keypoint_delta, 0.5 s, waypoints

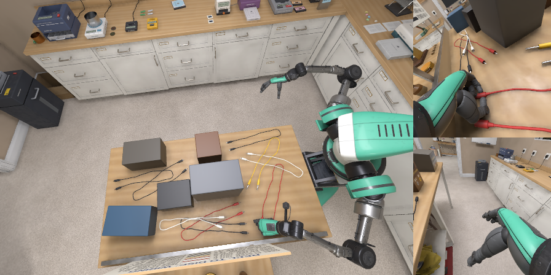R 368 1004 780, -23 88 -42, -88 -1 47, 96, tips 15 -12 123, 21 106 124, 4 106 125, -13 107 122, -28 104 102. L 242 1114 20, 0 98 18, 100 -1 6, 4, tips 18 -32 107, 18 -58 108, 6 -43 74, -10 -40 66, -21 -39 59. Base. Camera 1110, -5 90 43, 100 5 0

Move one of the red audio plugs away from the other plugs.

R500500500 L500492500495500499504500500t502482489i504516489m500500497r500500497l501500497 B500500500
